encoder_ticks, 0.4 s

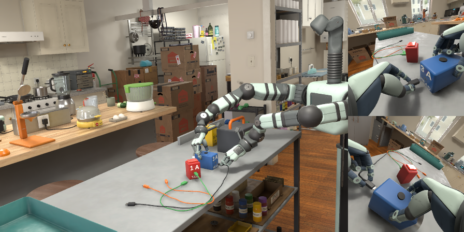R joints 101 19 39 48 2 -39 -45, 677 -137 55, -13 29 -95, 84 54 5, 37, tips 13 0 105, 13 62 105, 5 38 54, -9 35 47. L joints 90 7 77 81 51 45 21, 615 -52 36, 36 -54 -76, -83 -56 0, 3, tips 13 -28 104, 13 -50 105, 6 -37 53, -8 -35 47. Torso joints 690. Base. Camera 1226 1292 573, -27 -94 -20, -95 29 -7
3201,2269,2494,2592,2075,1603,1532,37,13,0,105,13,62,105,5,38,54,-9,35,47,3068,2133,2927,2967,2632,2563,2285,3,13,-28,104,13,-50,105,6,-37,53,-8,-35,47,690,0,0,2048

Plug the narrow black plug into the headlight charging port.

3162,2255,2496,2547,2085,1567,1547,22,16,45,96,19,25,88,5,38,53,-9,35,47,3064,2122,2936,2946,2638,2551,2289,0,14,-36,102,14,-42,102,6,-37,54,-8,-35,47,689,0,0,2048
